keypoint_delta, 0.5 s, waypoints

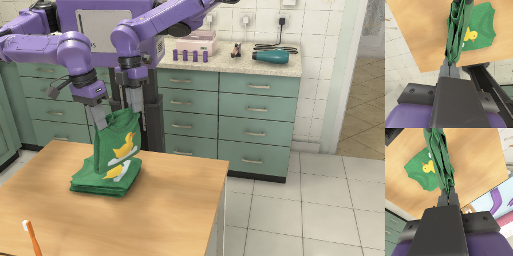R -263 468 859, 16 99 -2, 77 -14 -62, 8. L -180 470 962, 4 98 -19, -78 15 61, 6. Base. Camera 1504, -1 49 87, 100 2 0

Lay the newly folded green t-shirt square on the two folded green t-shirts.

R527508480509499501526493514 L483509505531497489530495507
